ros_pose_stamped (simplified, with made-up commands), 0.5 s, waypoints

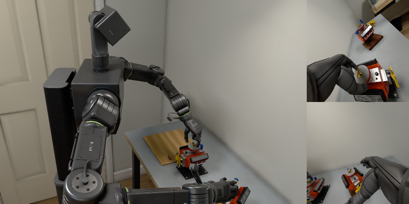R 450 -328 274, 1 81 -58, 100 -1 1, 81, tips 12 -21 97, 17 101 98, 3 101 98, -11 101 96, -23 96 79. L 448 66 160, 1 0 -100, -75 66 0, 28, tips 13 -12 104, 11 -70 105, 5 -37 62, -8 -34 55, -18 -33 50. Base. Camera 206 -1035 940, 4 89 -45, 100 -4 2
right_pose: {position: {x: 0.4497, y: -0.3276, z: 0.2738}, orientation: {x: -0.632, y: -0.626, z: -0.328, w: 0.319}}
right_gripper: {position: 0.0806}
right_thumb: {thumb_x: 0.0125, thumb_y: -0.0215, thumb_z: 0.0970}
right_index: {index_x: 0.0174, index_y: 0.1007, index_z: 0.0976}
right_middle: {middle_x: 0.0031, middle_y: 0.1008, middle_z: 0.0985}
right_ring: {ring_x: -0.0106, ring_y: 0.1013, ring_z: 0.0955}
right_little: {little_x: -0.0233, little_y: 0.0964, little_z: 0.0793}
left_pose: {position: {x: 0.4476, y: 0.0663, z: 0.1602}, orientation: {x: -0.412, y: 0.911, z: 0.000, w: 0.004}}
left_gripper: {position: 0.0282}
left_thumb: {thumb_x: 0.0129, thumb_y: -0.0125, thumb_z: 0.1041}
left_index: {index_x: 0.0107, index_y: -0.0699, index_z: 0.1052}
left_middle: {middle_x: 0.0053, middle_y: -0.0367, middle_z: 0.0621}
left_ring: {ring_x: -0.0084, ring_y: -0.0340, ring_z: 0.0552}
left_little: {little_x: -0.0181, little_y: -0.0331, little_z: 0.0495}
base: {forward: 0.0000, left: 0.0000, turn_left: 0.000}

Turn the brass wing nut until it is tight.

right_pose: {position: {x: 0.4492, y: -0.3275, z: 0.2740}, orientation: {x: -0.632, y: -0.626, z: -0.328, w: 0.319}}
right_thumb: {thumb_x: 0.0116, thumb_y: -0.0208, thumb_z: 0.0977}
right_index: {index_x: 0.0173, index_y: 0.1001, index_z: 0.0978}
right_middle: {middle_x: 0.0032, middle_y: 0.1004, middle_z: 0.0991}
right_ring: {ring_x: -0.0105, ring_y: 0.1010, ring_z: 0.0951}
right_little: {little_x: -0.0235, little_y: 0.0976, little_z: 0.0779}
left_pose: {position: {x: 0.4276, y: 0.0654, z: 0.1604}, orientation: {x: -0.428, y: 0.904, z: 0.002, w: 0.004}}
left_gripper: {position: 0.0270}
left_thumb: {thumb_x: 0.0130, thumb_y: -0.0128, thumb_z: 0.1041}
left_index: {index_x: 0.0131, index_y: -0.0673, index_z: 0.1051}
left_middle: {middle_x: 0.0053, middle_y: -0.0369, middle_z: 0.0622}
left_little: {little_x: -0.0179, little_y: -0.0331, little_z: 0.0497}
base: {forward: 0.0000, left: -0.0002, turn_left: 0.000}
